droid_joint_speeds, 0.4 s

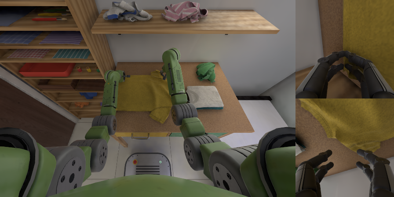R joints -8 23 37 55 26 -114 -19, 694 -162 907, 38 -15 -91, 47 88 5, 62, tips 18 -39 146, 18 39 147, -18 38 146, -18 -39 147. L joints 3 19 22 58 21 -63 13, 761 218 829, 72 -2 -70, -70 0 -72, 0, tips 19 4 147, 18 -5 148, -18 -8 145, -18 7 145. Torso joints 667. Base. Head 0 57. Camera 105 0 1500, 54 0 -84, 0 -100 0

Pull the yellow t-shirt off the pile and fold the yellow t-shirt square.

[0.07, 0.13, -0.21, 0.00, 0.00, 0.49, -0.82, 0.50, 0.000, -0.007, 0.002, 0.000, 0.010, -0.001, 0.000, 0.009, -0.001, 0.000, -0.010, -0.001, 0.00, 0.00, 0.00, 0.00, 0.00, 0.00, 0.00, 1.00, 0.000, 0.000, 0.000, 0.000, 0.000, 0.000, 0.000, 0.000, 0.000, 0.000, 0.000, 0.000, 0.000, 0.000, 0.000, 0.000, 0.00, 0.00]
